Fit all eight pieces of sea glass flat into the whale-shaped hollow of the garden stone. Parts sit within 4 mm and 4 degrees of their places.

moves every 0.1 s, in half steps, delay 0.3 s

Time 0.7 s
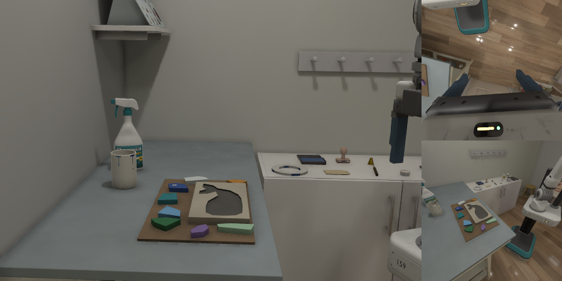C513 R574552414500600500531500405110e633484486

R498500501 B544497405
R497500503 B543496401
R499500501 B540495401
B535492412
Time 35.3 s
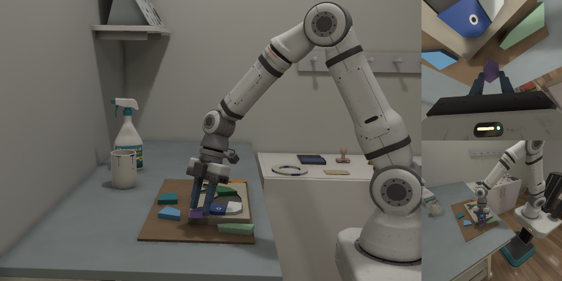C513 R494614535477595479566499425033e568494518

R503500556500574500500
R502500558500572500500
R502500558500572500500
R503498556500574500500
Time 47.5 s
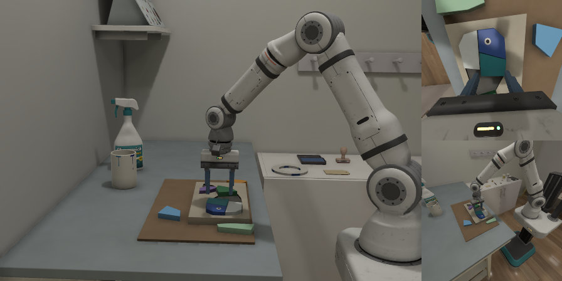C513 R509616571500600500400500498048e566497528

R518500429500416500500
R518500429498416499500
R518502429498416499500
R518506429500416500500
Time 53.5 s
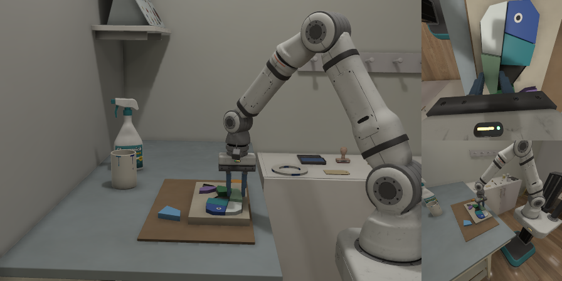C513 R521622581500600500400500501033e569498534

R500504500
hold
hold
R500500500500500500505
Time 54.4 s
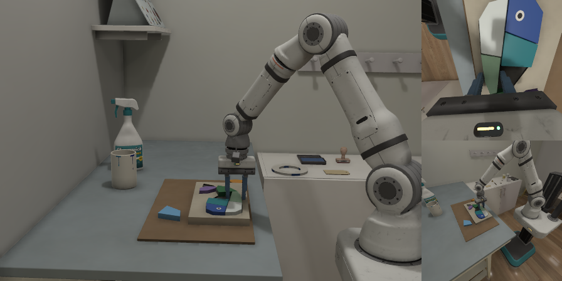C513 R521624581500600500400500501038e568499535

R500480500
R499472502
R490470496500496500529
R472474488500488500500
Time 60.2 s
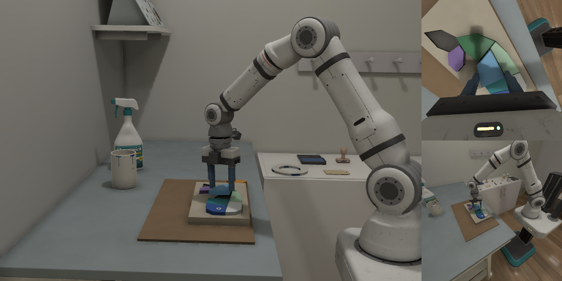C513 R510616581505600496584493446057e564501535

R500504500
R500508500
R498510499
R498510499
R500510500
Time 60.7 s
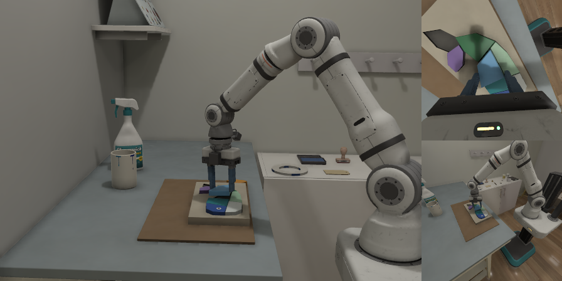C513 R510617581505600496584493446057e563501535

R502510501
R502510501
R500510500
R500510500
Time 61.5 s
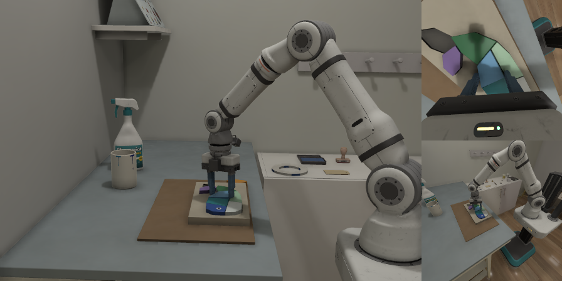C513 R510622581505600496584493446057e562503537

R500500500500500500510
R500500500500500500505
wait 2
R501496498
R501490498
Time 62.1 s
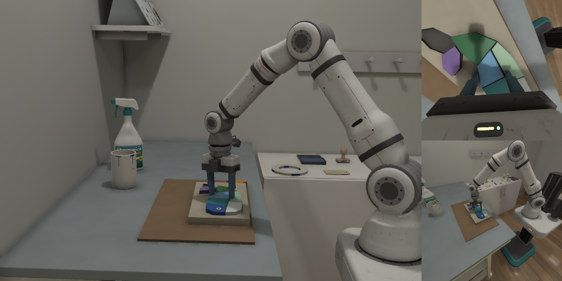C513 R510622581505600496584493446062e561503537

R500482500
R501478503
R504476512498508503483
R510480530494522506500
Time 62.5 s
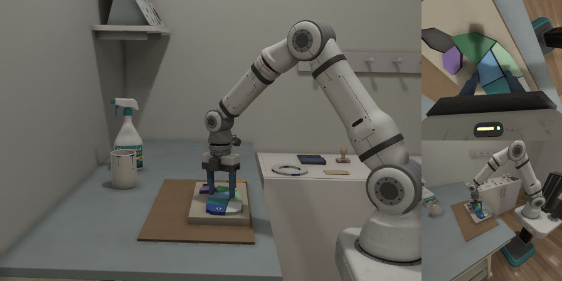C513 R510620581505600496584493446062e562503536

R517486556491542511500
R522494582488560516500
R527498600486572522500
R528500610489578526500
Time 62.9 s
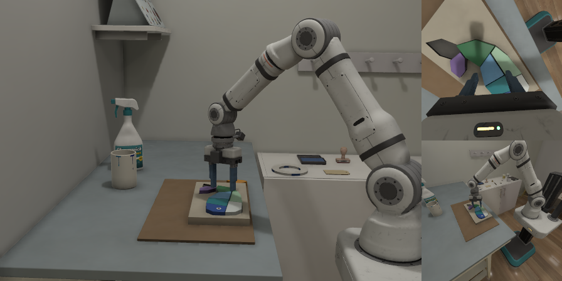C513 R512616587500600492574495433053e566502539

R530500615494582529500
R529502617498582529500
R529510612500576526500
R526520601505568522500
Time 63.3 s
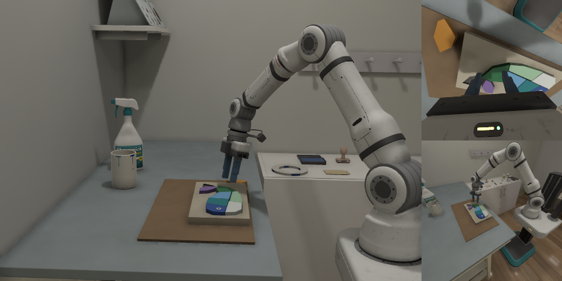C513 R518616610476597491526497404045e573506551

R519524575506550518500
R511516542504530509500
R504510519502514504500
hold
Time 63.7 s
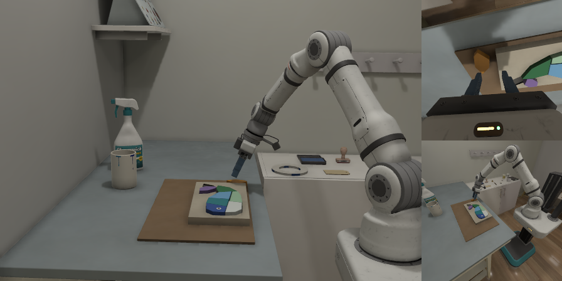C513 R524620631459591509478499403045e579509559

R500500500
hold
hold
hold
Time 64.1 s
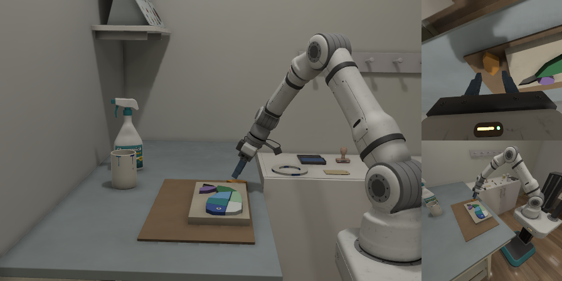C513 R525621634458590512472500404045e579510560

hold
R498500499
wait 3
R500506500
R499516497
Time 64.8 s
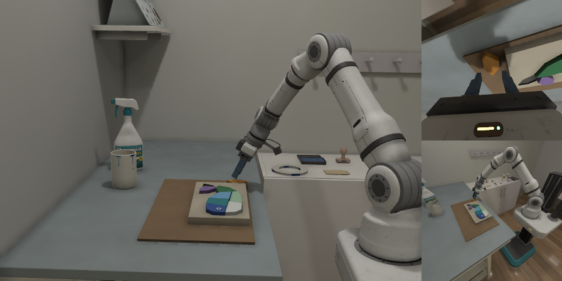C513 R524621634458590512472500404045e579510560

R499522497502498501500
R500524500
R502518501500500500500
R500512500
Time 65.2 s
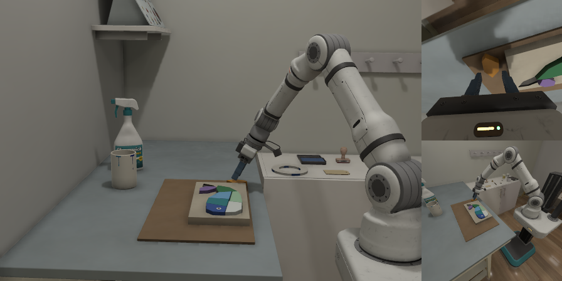C513 R524624633458590512472500404045e579511561

hold
R500500500
R500498500500500500487
hold
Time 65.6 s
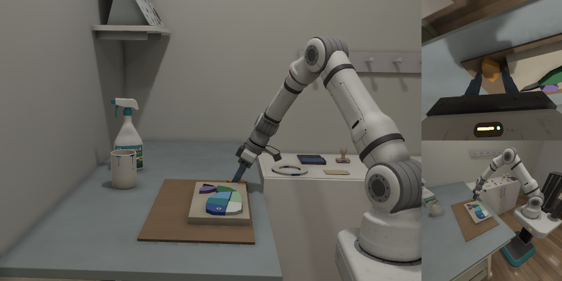C513 R524627634458590512472500404045e578512562

R500500500
hold
hold
hold
hold
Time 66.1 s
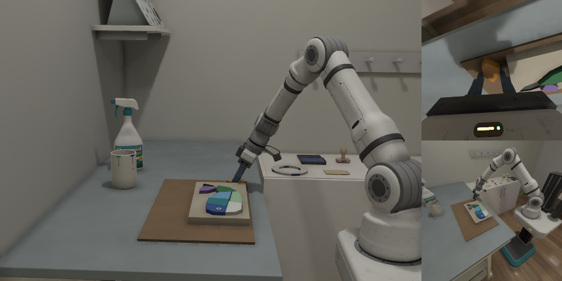C513 R524626634458590512472500404036e578512562

hold
R500486500
R500472500
R498456496500502500500
R494450494500506500500
R484454488500516500500
R475464480500524500500
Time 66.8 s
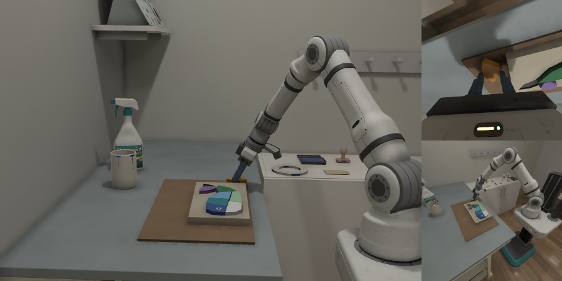C513 R524623634458590512472500404036e579510560

R468480473500532500500
R462494470500536500500
R459500467500538500500
R459498467500538500500
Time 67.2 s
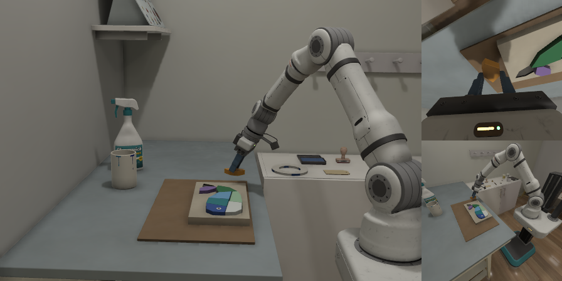C513 R520614630460590518460500409036e578505552

R463500465500538500500
R462500467500540500500
R462502467499540502500
R464502468499538502500
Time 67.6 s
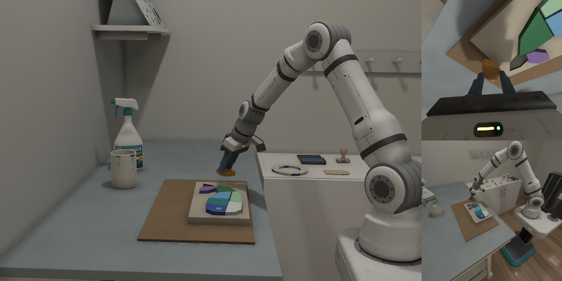C513 R512613623467590528436501423036e572503546

R469508471500536500500
R473510476500530500500
R480510483500520500500
R492506490500512500500
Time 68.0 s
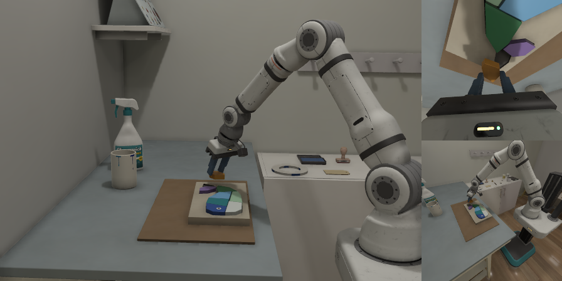C513 R504614616476590536417500444036e566503541

hold
R500500500
hold
hold
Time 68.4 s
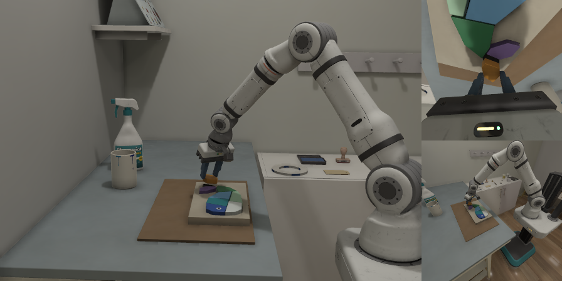C513 R500616613481590540410501456036e563504540

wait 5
R500500500
R500504500497500501500
R500508500
R500510500
R501512498
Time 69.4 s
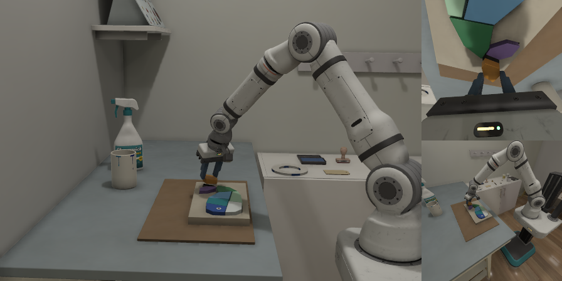C513 R500616613481590539410500456036e563504540

R501512498
R501510498
R502510497
R501512498
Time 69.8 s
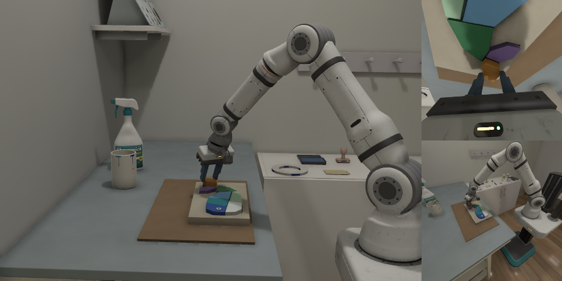C513 R500619613481590539410500456036e562505541

R500510500
R500506500
R500504500
hold
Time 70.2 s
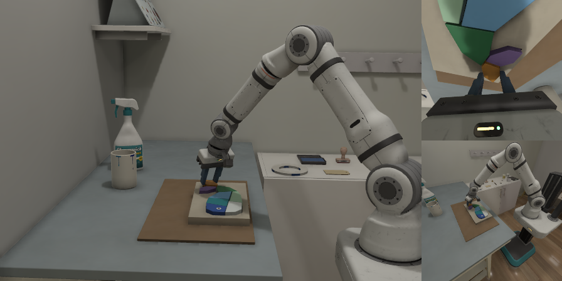C513 R500621613481590538410500456036e561506542

R500500500
hold
hold
R500500500500500500510
R500500500500500500505
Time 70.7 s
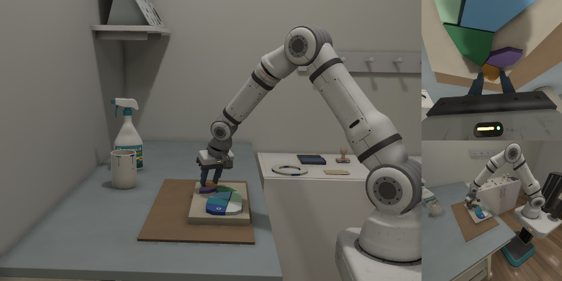C513 R500622613481590539410500456036e561506542

hold
hold
R500496500
R500476500
R501450498
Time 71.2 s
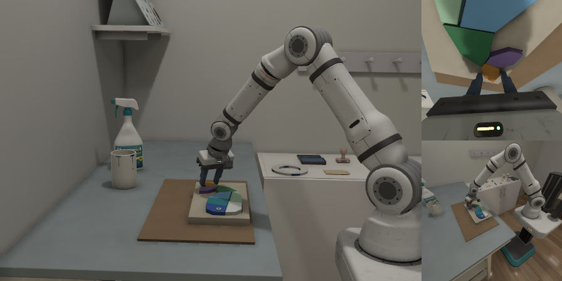C513 R500622613481590539410500456041e561506542

R502424497
R504410493500498500528
R513414475496498502500
R527432453493498507500
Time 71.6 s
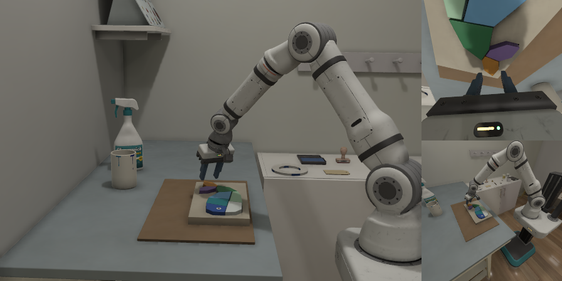C513 R500612613480590539410500456041e565502539

R540460433490496513500
R545486424487496513500
R535500440489496510500
R521502463494498506500
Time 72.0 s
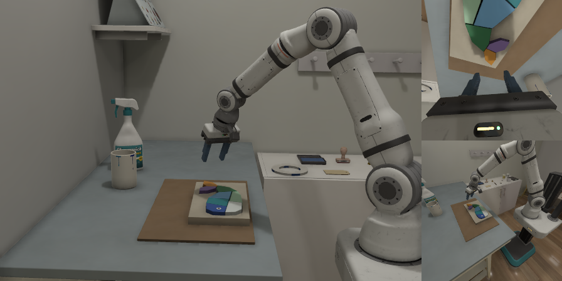C513 R505598603475590534412493454063e576493529

R508502484
R502500497499500502500
hold
hold
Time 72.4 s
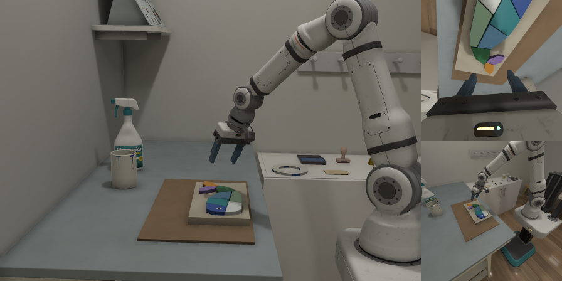C513 R511598594470591530413486453069e582490523

hold
hold
hold
hold
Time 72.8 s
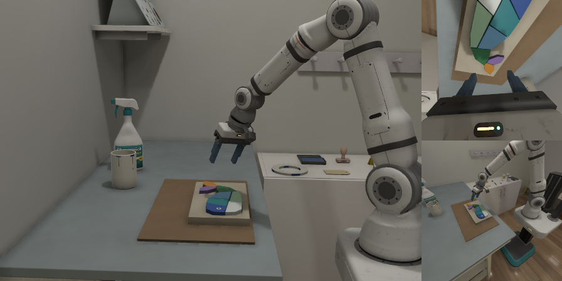C513 R511598594469591529413486453069e582490524

hold
hold
hold
hold
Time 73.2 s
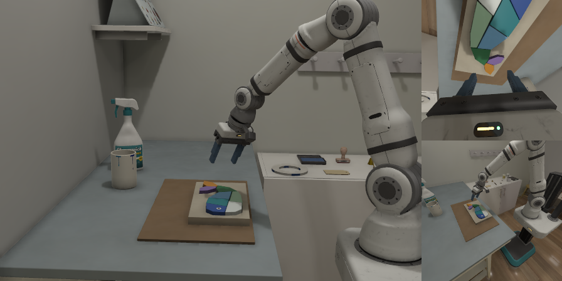C513 R511598594469591529413486453069e582490524

hold
hold
hold
hold
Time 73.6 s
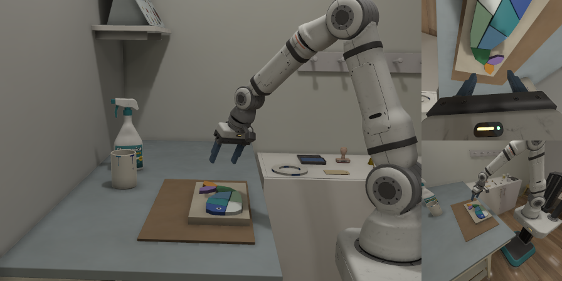C513 R511598594469591529413486453069e582490524

done
